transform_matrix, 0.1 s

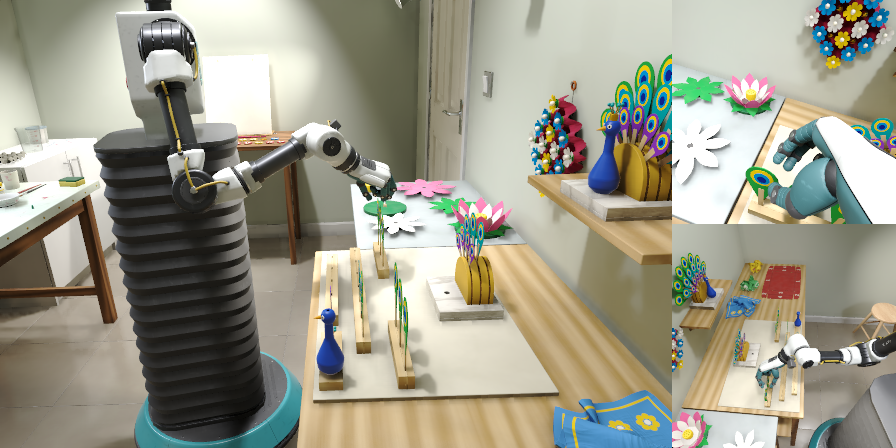R 477 -257 960, 18 42 -89, 97 -25 8, 21, tips 15 29 124, 24 65 126, 6 64 125, -10 40 66, -21 39 60. Base. Camera 128 -1396 1332, 19 92 -35, 97 -22 -4
matrix: 0.185 0.966 0.181 0.477 0.874 -0.246 0.419 -0.257 0.449 0.081 -0.890 0.960; gripper: 0.021; thumb: 0.015 0.029 0.124; index: 0.024 0.065 0.126; middle: 0.006 0.064 0.125; ring: -0.010 0.040 0.066; little: -0.021 0.039 0.060
base: 0.000 0.000 0.000

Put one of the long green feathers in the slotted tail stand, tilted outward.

matrix: 0.196 0.964 0.179 0.483 0.869 -0.255 0.424 -0.247 0.454 0.072 -0.888 0.947; gripper: 0.012; thumb: 0.015 0.033 0.124; index: 0.024 0.059 0.126; middle: 0.006 0.059 0.125; little: -0.021 0.039 0.059
